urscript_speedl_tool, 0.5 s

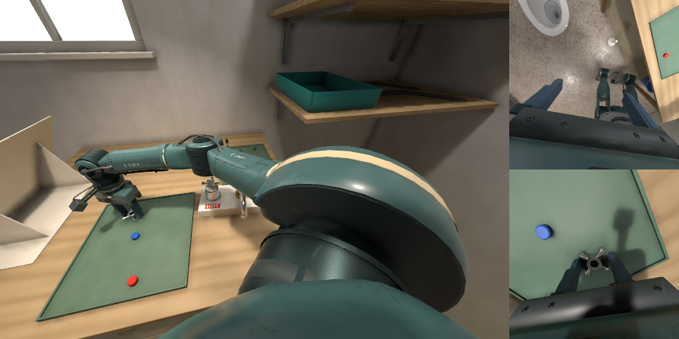R -413 467 359, 0 100 0, -99 0 17, 50. L -380 147 -194, 0 100 0, 49 0 87, 110. Base. Head -61 38. Camera 1310, 0 61 79, 100 0 0

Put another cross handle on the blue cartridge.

speedl(in_tool([0.000, 0.000, 0.003, 0.00, 0.00, 0.00]), a=5) # right
rq_move(185) # right
speedl(in_tool([0.000, 0.000, 0.000, 0.00, 0.00, 0.00]), a=5) # left
rq_move(0) # left
set_base([0.000, 0.000, 0.000])
set_head([0.00, 0.00])
